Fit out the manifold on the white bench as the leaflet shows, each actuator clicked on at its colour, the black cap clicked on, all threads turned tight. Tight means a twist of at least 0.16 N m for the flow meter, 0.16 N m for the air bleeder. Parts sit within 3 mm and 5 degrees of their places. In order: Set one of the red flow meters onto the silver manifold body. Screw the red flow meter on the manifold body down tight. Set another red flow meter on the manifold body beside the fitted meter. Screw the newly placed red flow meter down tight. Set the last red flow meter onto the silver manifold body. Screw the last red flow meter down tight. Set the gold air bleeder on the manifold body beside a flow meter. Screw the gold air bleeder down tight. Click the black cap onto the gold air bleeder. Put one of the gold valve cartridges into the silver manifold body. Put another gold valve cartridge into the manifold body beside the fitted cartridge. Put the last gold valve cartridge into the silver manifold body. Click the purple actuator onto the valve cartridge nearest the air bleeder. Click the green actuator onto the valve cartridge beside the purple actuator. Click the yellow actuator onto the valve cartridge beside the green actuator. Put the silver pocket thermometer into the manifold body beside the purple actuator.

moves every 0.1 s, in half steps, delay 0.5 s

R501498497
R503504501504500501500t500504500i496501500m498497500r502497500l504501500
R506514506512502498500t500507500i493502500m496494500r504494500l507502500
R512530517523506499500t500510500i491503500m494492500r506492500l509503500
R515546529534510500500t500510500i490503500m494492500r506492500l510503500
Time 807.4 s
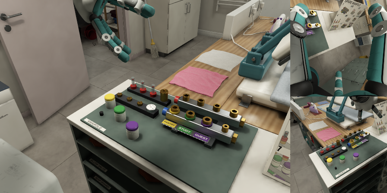C535 R495534370586551490487501401158t500410647i585472647m553573647r447573647l415472647e436440296

R520554536540514500500t500509500i490503500m494491500r506491500l510503500
R520556538542516501500t500506500i490504500m494491500r506491500l510504500
R520556538545518503500t500505500i490504500m494491500r506491500l510504500
R520558538545520505500t500505500i490504500m493491500r507491500l510504500
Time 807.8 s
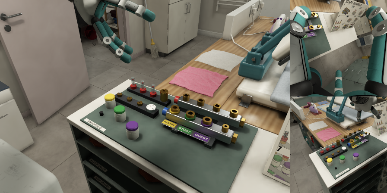C535 R496537372586551492485510402150t500417647i579474647m549567647r451567647l421474647e436440299

R520556538544522507500t500507500i490503500m493491500r507491500l510503500
R519552534544524507500t500507500i489503500m493491500r507491500l511503500
R515542527537522505500t500508500i489503500m493491500r507491500l511503500
R510528518526516502500t500508500i489503500m493491500r507491500l511503500
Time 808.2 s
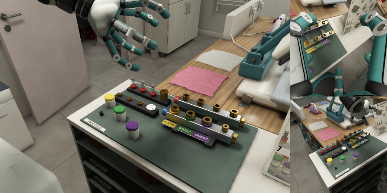C535 R500550381585553498473539412126t500427647i567479647m541556647r459556647l433479647e439444311

R505514509513508502500t500509500i489504500m493491500r507491500l511504500
Rt500509500i489504500m493490500r507490500l511504500
Rt500509500i489504500m493490500r507490500l511504500
Rt500510500i489504500m493490500r507490500l511504500
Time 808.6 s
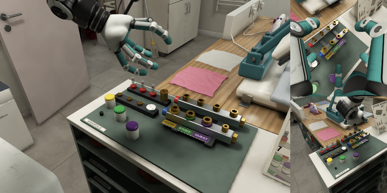C535 R504560388583556500459560431106t500434647i556482647m534547647r466547647l444482647e441448320

Rt500510500i488504500m493490500r507490500l512504500
Rt500511500i488504500m493490500r507490500l512504500
Rt500511499i488504499m493490499r507490499l512504499
R502496493t500511499m496495499r504495499
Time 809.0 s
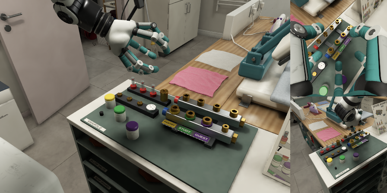C535 R505563390582557500455565439078t500446647i542487647m525535647r475535647l458487647e442450324

Rt500511500i494502500m496495500r504495500l506502500
Rt500512500i496501500m497496500r503496500l504501500
Rt500511500i497501500l503501500
Rt500504498i493502497m496494497r504494497l507502497
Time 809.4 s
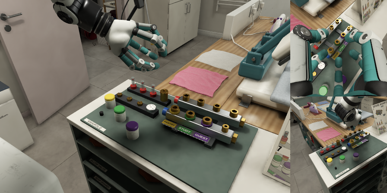C535 R505563390582557500455565438054t500457647i530490647m518525647r482525647l470490647e442450324

Rt500501500i499500500m500499500r500499500l501500500
Rt500502500 B502502500
Rt500505498i494502497m496495497r504495497l506502497 B510507500
Rt500513494i482506490m489485490r511485490l518506490 B521515500
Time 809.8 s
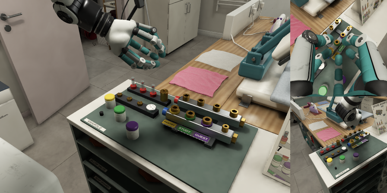C535 R505563390582557500455565438032t500473647i522493647m513519647r487519647l478493647e442450323

Rt500500501i502499501m501502501r499502501l498500501 B529521500
R500502508500500500500t500499501i501500501m501501501r499501501l499500501 B528520500
Rt500495504i511497505m506509505r494509505l489497505 B520514500
hold
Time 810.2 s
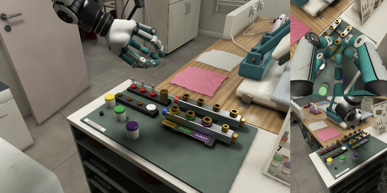C535 R505563391582557500455565439027t500477646i519494646m512516646r488516646l481494646e442450325

Rm503504502r497504502
Rl498499501
hold
R500504506
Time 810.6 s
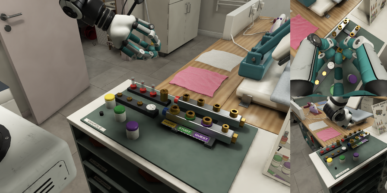C535 R504564407582557500455565438021t500479645i516495645m510514645r490514645l484495645e441450339

hold
hold
hold
hold
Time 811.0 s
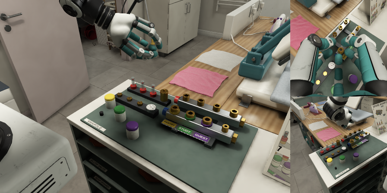C535 R504563404582557501455565439028t500478647i521493646m513518647r487518647l479493647e441450338

hold
R500502508510516505500
R501506523522534510500
R502514541536560516500
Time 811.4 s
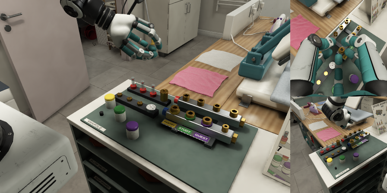C535 R504563405582557501455565439028t500478647i521493646m513518647r487518647l479493647e441450339

R505522555547584523500
R506528561553596528500
R506534559551598530500
R505538551548594533500
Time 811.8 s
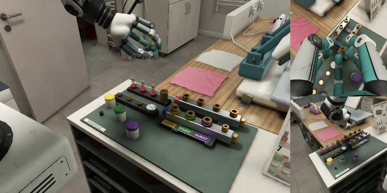C535 R504563407580559497449567446028t500478647i521493646m513518647r487518647l479493647e442451340

R504542547546590532500
R505548542541584531500
R506554538539580530500
R506558532535574525500
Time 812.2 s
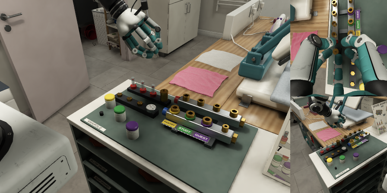C535 R504571420556579474423561520028t500478647i521493646m513518647r487518647l479493647e449462354

R504560526532568522500
R502564520530560516500
R502564518526554509500
R500564513520546504500
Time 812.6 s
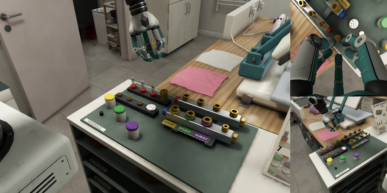C535 R504582430519595477446530579028t500478647i521493646m513518647r487518647l479493647e459473361

R500560508515536502500
R501546504508522500500
R500528500
R499512498
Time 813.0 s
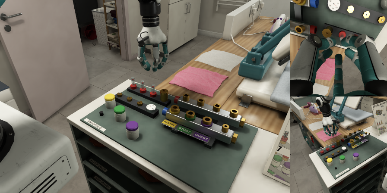C535 R504595436501600493486507599028t500478647i521493646m513518647r487518647l479493647e466478362

hold
hold
hold
R501514497
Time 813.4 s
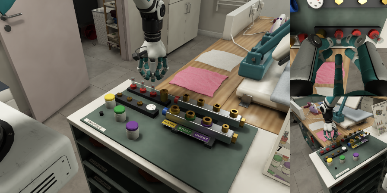C535 R504606439500600500504500600028t500478647i521493646m513518647r487518647l479493647e468483364

R501532497
R501542497
R499540498t500502500i499500500m499499500r501499500l502501500
R499530496t500506500i496502500m497496500r503496500l505502500
R499518496t500509500i492503500m495493500r505493500l508503500
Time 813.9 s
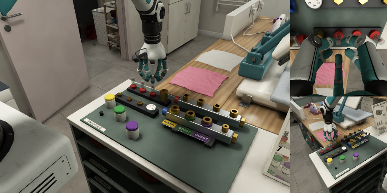C535 R504607439500600500504500600028t500478647i521493646m513518647r487518647l479493647e468483365

R501508497t500506500i490503500m497496500r503496500l505502500
Rt500506500i495501500m497495500r503495500l506502500
Rt500502499i497501499l503501499
Rt500509495i490503493m492490493r508489493l512504493
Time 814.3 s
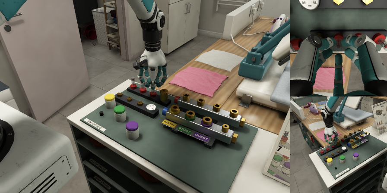C535 R504615439500600500504500600027t500479647i521493646m513517647r487517647l480493647e469489367

Rt500516489i479507485m486482484r514481484l521507484
Rt500517488i478507483m485481482r515480482l523507483
Rt500516489i479507485m486482484r514481483l521507484
Rt500518488i477507483m485480482r515479481l523507483
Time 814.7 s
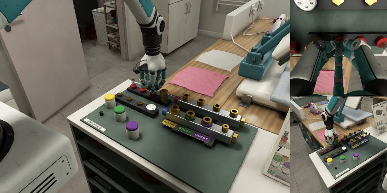C535 R504617439500600500504500600013t500487647i513496647m509512647r491512647l486496647e469489368

R501492496t500520486i474509480m482477478r517476477l527509479
R501476496t500521486i473509479m482476477r518475476l528509478
R505454494500498500500
R512436490500484500500
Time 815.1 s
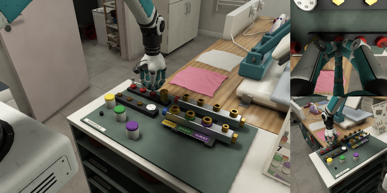C535 R504617439500600500504500600009t500488645i511496645m508510646r492511646l488496645e469489368

R524428482500466500500
R544434467500446500500
R565448454500430500500
R579466444500424500500
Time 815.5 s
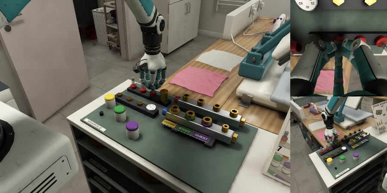C535 R504616438500600500504500600009t500488645i511496645m508510645r492510646l488496645e469488367

R585480442500422500500
R586490440498422501500
R588490439500422500500
R588490439500422500500
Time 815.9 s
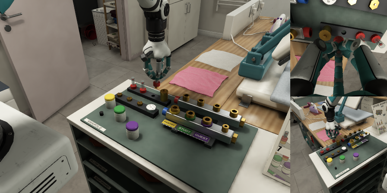C535 R511601434500600500474500596009t500488645i511496645m508510645r492510646l488496645e471478360

R588490439499422498500
R586492440499420498500
R584492440500420500500
R576490447500422500500
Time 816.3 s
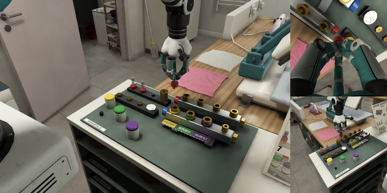C535 R529597422500600500425500567009t500488645i511496645m508510645r492510646l488496645e479477353

R564492455499426498500
R539494471499438498500
R518496484500454500500i474509480m481477477l528508479
R506498494500476500500
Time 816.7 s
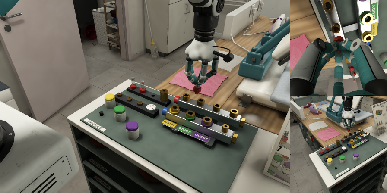C535 R547595409500600500401500514009t500488645i511496645m508510645r492510646l488496645e488479347

R501498497
hold
hold
hold
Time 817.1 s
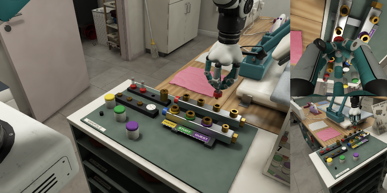C535 R559594401500600500406500466009t500488645i511496645m508510645r492510646l488496645e492480344

hold
R497498499
hold
R497496499
hold
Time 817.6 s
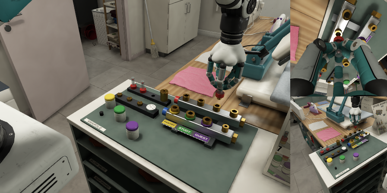C535 R559594401500600500408500460009t500488645i511496645m508510645r492510646l488496645e492481344

hold
R497522499
R497542499i475508481
R498542501
R500528500
R499518498
R499516496
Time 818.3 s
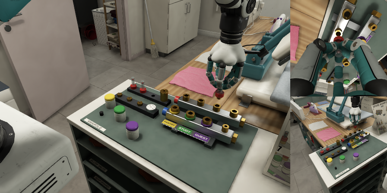C535 R559594401500600500408500460009t500488645i511496645m508510645r492510646l488496645e492480344

hold
hold
R497506499500544500500r519475475
R497504499500588500500
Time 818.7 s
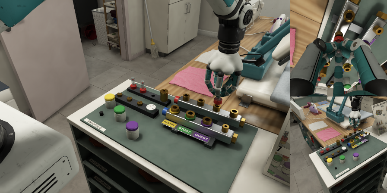C535 R559603401500600500408499460009t500488645i511496645m508510645r492510646l488496645e494485346

R497502499500606500500
R497502499500608500500
R497502499500610500500
R497502499500610500500
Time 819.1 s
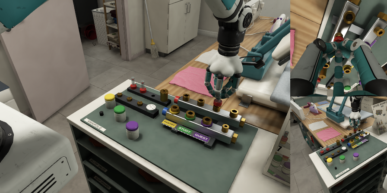C535 R559603401500600500407500463009t500488645i511496645m508510645r493510645l489496645e494485346

R497502499500610500500
R497502499500610500500
R497502499500610500500
R497502499500610500500
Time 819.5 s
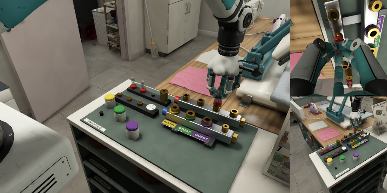C535 R559603401500600500407500538009t500488645i511496645m508510645r493510645l489496645e494485346

R497502499500610500500
R498502501500610500500
R498502501500610500500
R497502499502610499500
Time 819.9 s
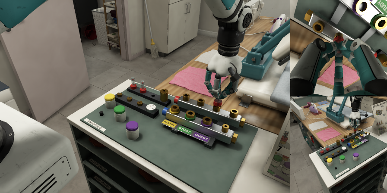C535 R559603401500600500463500593009t500488645i511496645m508509645r493510645l489496645e494485346

R499502498502610499500
R499502498501610502500
R499502498501610502500
R499502498500610500500t501521485i476509482r518475475l527508479
